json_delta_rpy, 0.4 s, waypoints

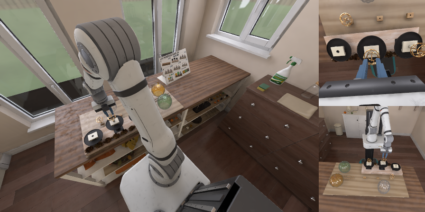R 505 77 239, 0 0 -100, -15 -99 0, 21. Base. Head -40 49. Camera -17 100 791, 50 -42 -76, -64 -77 0

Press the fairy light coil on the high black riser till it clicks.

{"arm": {"position": {"x": 0.2, "y": 0.0, "z": -0.1}, "grip": 0.00}, "base": {"forward": -0.1, "left": 0.0, "turn_left": 0.0}}
